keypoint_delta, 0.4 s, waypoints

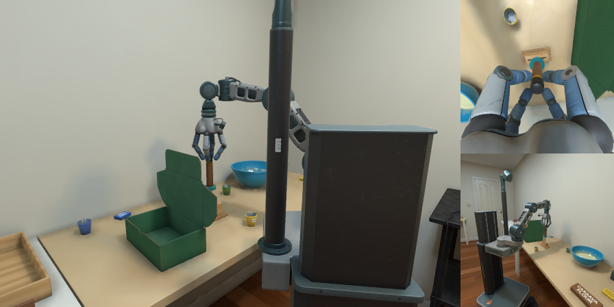R -86 231 1092, 0 100 0, -99 0 14, 34, tips 0 -27 157, 26 0 157, 0 27 158, -27 0 157. Base. Camera 504, 0 20 98, 100 0 0

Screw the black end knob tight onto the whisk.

R499501501484499541519500457t500502500i498500500m500497500r502500500 B500500500
